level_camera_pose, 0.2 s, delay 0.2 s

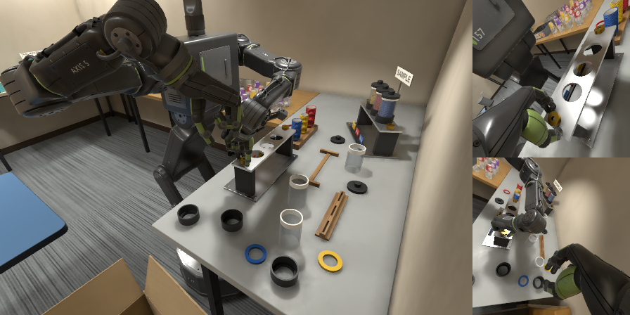R -46 210 418, -1 100 0, 89 0 46, 18, tips 15 30 124, 24 63 125, 6 63 125, -10 40 66, -21 39 60. L 1 424 677, 0 100 0, 36 0 -93, 38, tips 15 -20 124, 24 -73 125, 6 -73 125, -10 -42 58, -22 -40 53. Base. Camera 573, -3 53 85, 100 6 0
R489553355499600500589500546018t500500500i500500500m500500500r500500500l500500500 L500606419500600500536500407038t500500500i500500500m500500500r500500500l500500500 B500500500

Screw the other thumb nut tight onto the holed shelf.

R489553354499600500589500546018 L500606419500600500565500424040t500501499m500498500r500502507l501502505
